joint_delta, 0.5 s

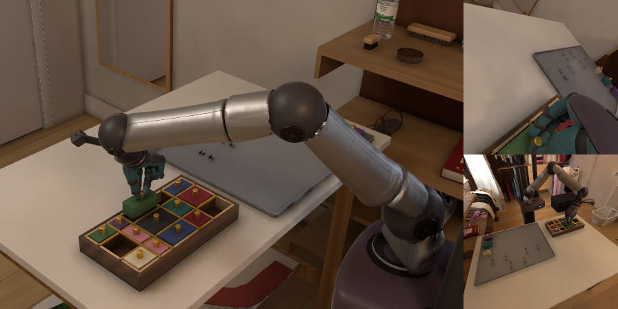R joints -42 49 -31 68 -14 72 97, 617 131 98, -4 0 -100, 28 -96 -1, 6, tips 15 36 125, 24 57 125, 6 57 126, -10 42 60, -22 40 54. Torso joints 585. Base. Camera -55 990 880, 39 -75 -53, -87 -50 6

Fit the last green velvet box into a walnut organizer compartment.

R503509503504501489499494t500507498i499498499m499496498r500500500l500500500 B500500500
